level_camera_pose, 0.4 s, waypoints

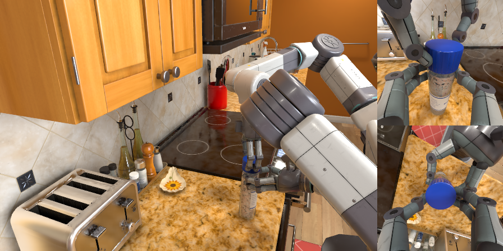R 167 411 703, 0 100 0, 7 0 -100, 43, tips 0 -30 144, 12 32 146, -12 27 146. L 173 458 699, -82 20 54, 55 0 83, 42, tips 0 32 146, 12 -27 144, -12 -27 145. Camera 610, -1 38 93, 100 4 0
R542603426500600500507500400043t500500500i500500500m500500500 L543615425418520554555500583042t500500500i500500500m500500500

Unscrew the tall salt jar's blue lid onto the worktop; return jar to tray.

R542603426501600500512500401026t500540482i500463486m500471489 L543615425421520557559500581027t500456478i500528492m500528492
